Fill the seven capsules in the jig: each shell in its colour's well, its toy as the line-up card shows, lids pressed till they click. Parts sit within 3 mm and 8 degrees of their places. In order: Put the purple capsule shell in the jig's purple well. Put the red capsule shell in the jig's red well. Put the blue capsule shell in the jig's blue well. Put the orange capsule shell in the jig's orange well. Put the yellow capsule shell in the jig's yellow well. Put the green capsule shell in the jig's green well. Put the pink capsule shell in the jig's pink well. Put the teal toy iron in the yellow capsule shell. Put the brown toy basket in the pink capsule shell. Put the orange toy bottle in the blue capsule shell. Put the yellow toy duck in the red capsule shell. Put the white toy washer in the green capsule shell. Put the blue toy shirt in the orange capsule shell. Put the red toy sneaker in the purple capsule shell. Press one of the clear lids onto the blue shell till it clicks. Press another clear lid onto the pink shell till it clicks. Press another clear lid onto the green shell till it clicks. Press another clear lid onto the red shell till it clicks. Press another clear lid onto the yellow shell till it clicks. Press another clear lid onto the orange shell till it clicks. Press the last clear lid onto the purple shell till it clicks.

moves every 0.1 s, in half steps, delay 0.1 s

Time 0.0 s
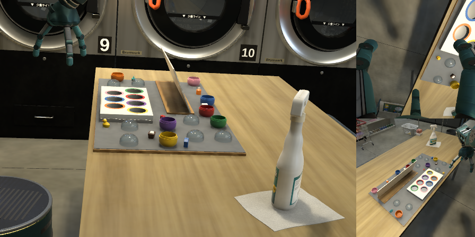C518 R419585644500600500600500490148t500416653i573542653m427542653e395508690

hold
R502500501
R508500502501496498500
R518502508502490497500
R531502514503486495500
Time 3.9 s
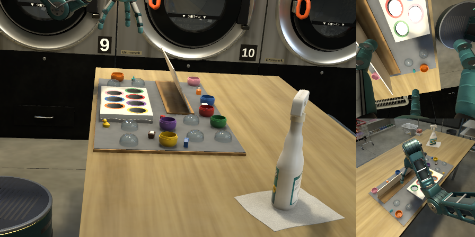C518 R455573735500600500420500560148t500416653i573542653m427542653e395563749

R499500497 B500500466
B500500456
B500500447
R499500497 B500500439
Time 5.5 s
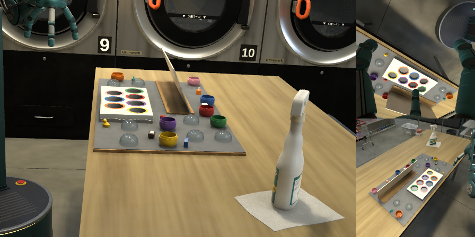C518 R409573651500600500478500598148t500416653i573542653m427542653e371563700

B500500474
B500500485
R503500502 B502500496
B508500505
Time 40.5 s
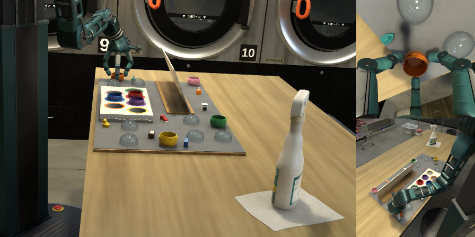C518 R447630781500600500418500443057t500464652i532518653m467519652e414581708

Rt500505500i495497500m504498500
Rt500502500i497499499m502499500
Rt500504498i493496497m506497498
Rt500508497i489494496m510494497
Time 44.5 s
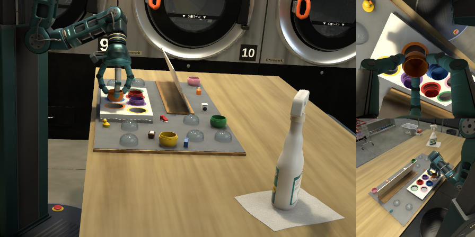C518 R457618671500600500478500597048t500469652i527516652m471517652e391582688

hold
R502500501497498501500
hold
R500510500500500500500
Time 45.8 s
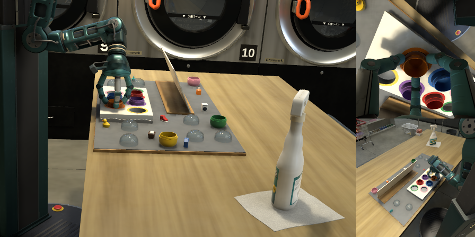C518 R457627671500600500478500598048t500469652i527516652m471517652e389582688

Rt500499500i501500500m499500500
Rt500498500i501501500m499501500
Rt500498500i502501500m498501500
Rt500497500i502501500m498501500
Rt500493500i506504500m494503500
Rm496503500
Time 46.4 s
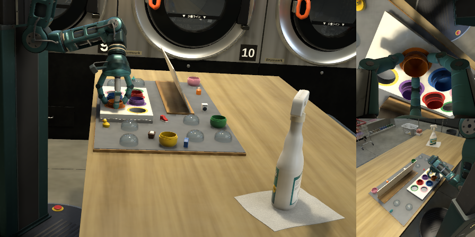C518 R457627671500600500478500598054t500465653i530517653m468518652e389582688

Rm498501500
Rt500498500
R501486498
R505462496
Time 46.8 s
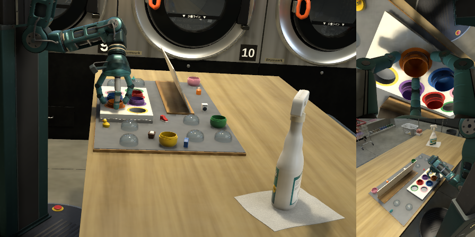C518 R457627671500600500478500598065t500459653i535520653m464521652e389582688

R520456475
R544474442500498500500
R561490417500496500500
R566496411500496500500
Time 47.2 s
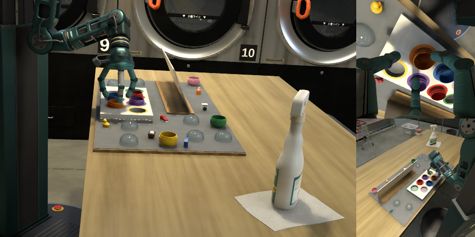C518 R462620665500600500477500597065t500459653i535520653m465520652e396583689

R567500410
R567502410498496499500
R565502410
R566502411498498499500
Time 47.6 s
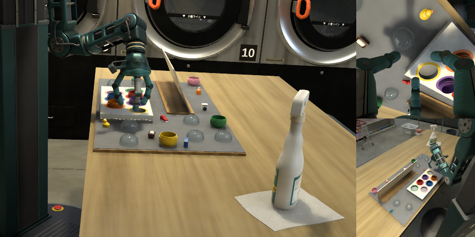C518 R476620645500600501475499597065t500459653i535520653m465520652e414584685

R566502411498498499500
R566504411498496499500
R566504411
R567504414
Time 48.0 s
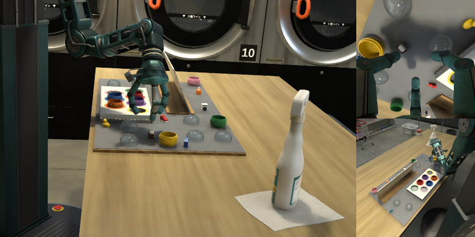C518 R488620628500600500473500596065t500459653i535520653m465520652e430580675

R559504424498498499500
R546504441
R530502462
R514500485
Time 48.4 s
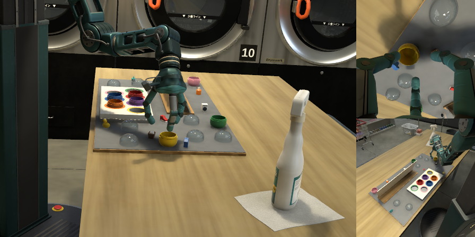C518 R502621609499600500471500596065t500459653i535520653m465520652e443572663

hold
hold
hold
R500520500
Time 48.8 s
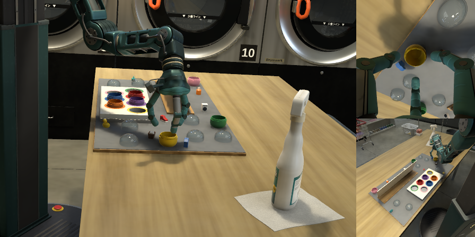C518 R504621607500600500471500596065t500459653i535520653m465520652e445571662

R500536500
R498542499
R498534499
R497520501
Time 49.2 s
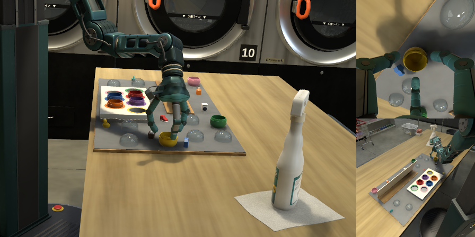C518 R504627607500600500471500596065t500459653i535520653m465520652e445571662

hold
R500502500
hold
hold
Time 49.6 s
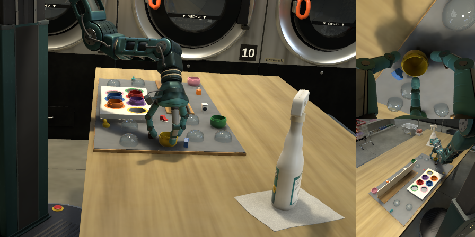C518 R504630607500600500471500596065t500459653i535520653m465520652e444571662

Rt500503500i497498500m502499500
Rt500505500i495497500m504498500
Rt500505500
Rt500505500i495497500m504498500
Rt500505500i495497500m504498500
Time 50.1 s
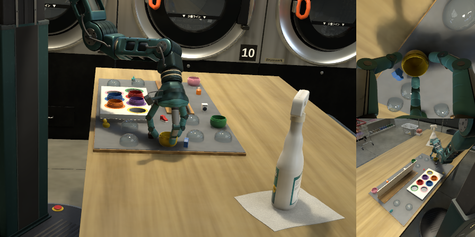C518 R504630607500600500471500596057t500463653i532518653m467519652e444571662

Rt500505500i495497500m504498500
Rt500505500i495497500m504498501
Rt500502499i497498498m502499499
Rt500505498i492496497m507496498
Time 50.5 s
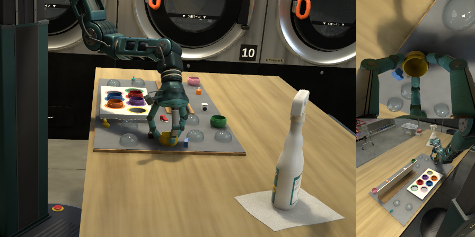C518 R504630607500600500471500596050t500467653i528516653m470517653e444571662

Rt500509497i488493495m511494496
Rt500509497
hold
R499496502
R499476506500498500500
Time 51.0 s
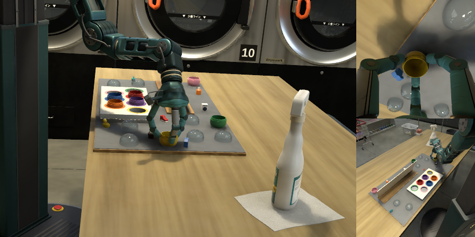C518 R504630607500600500471500596048t500468652i527515652m471517652e444571662

R493456517500496500500
R481452544500490500500
R468460574502486501500
R459470589502484501500
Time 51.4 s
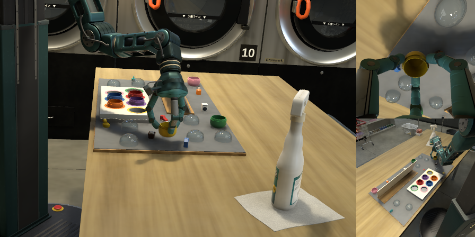C518 R502622612500600500468501595047t500468652i527515652m471517652e441574665

R456476595502484501500
R456484595500484500500
R456490595502482501500
R456496595502482501500
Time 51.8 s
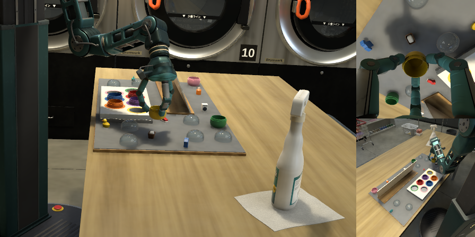C518 R493617631501600499457501590047t500468652i527515652m471517652e429580677

R456498595502484501500
R454502594502484501500
R454506589502484501500
R464510572502488501500
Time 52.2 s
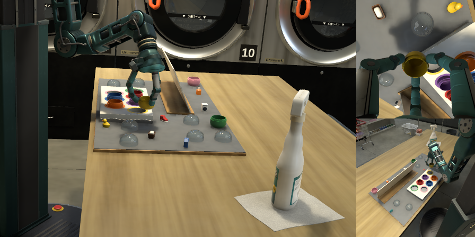C518 R485616649500600500447501585047t500468652i527515652m471517652e415584685

R474510552502492501500
R486506527
R498502508500498500500
hold
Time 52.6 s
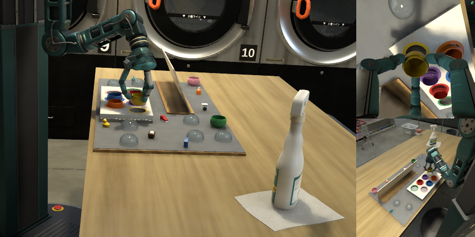C518 R477618663500600500440500580047t500468652i527515652m471517652e406584688

R500502500502500501500i489495497m511493496
R500500500502500501500
hold
R500502500
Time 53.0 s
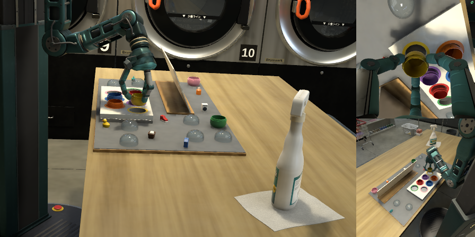C518 R477618663500600500440500580047t500468652i527515652m471517652e406584688

R498518499
R498536499
R498540499
R500536500
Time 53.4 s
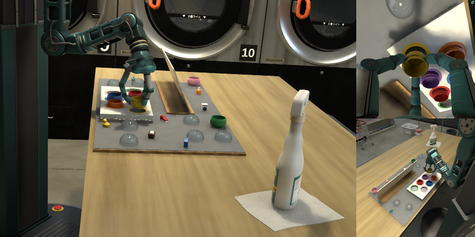C518 R477622663500600500440500580047t500468652i527516652m471517652e405584688

R500522500
hold
hold
Rt500506498i492496497m508495497
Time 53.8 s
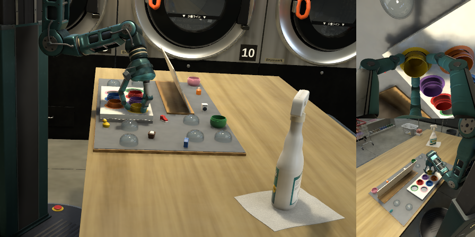C518 R477627663500600500440500580048t500468652i527516652m471517652e403584689

Rt500502499i497499499m503498499
Rt500499500i501500500m499500500
Rt500499500i501501500m499501500
Rt500498500i502501500m498501500
Rt500498500i502501500m498501500
Rt500495500i506504500m495503500
Rt500494500i507504500m495503500
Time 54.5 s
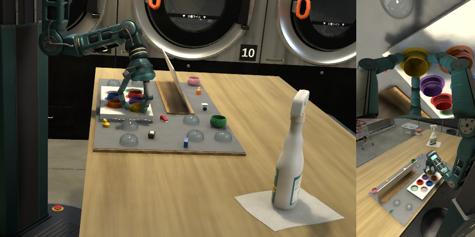C518 R477627663500600500440500580054t500465652i530517653m469518652e403584689

Rt500495500
Rt500497500
R500496500
R504474498
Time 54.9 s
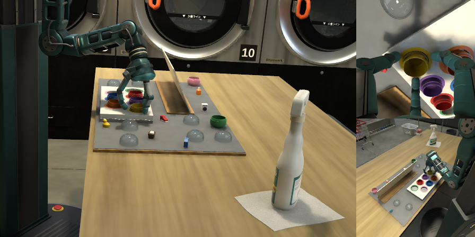C518 R477627663500600500440500580065t500459652i536521653m464521652e403584689

R516454496
R552462487500504500500
R588480478500508500500
R608494475
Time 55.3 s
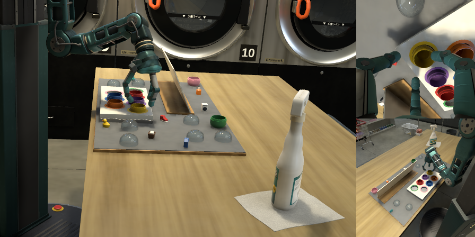C518 R484620661500600500442500581066t500459652i536521653m464521652e410584687

R613500481500504500500
R612502487
R612502492498498499500
R611504496498496499500
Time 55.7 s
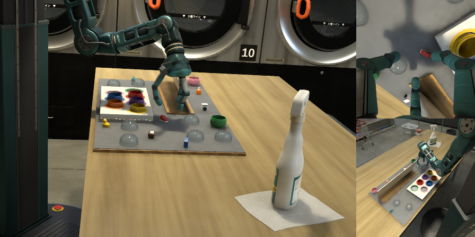C518 R509620657499600500444499583066t500459652i536521653m464521652e433580683

R612504499499492497500
R612506503501490498500
R606506505501488498500
R589504504499488497500
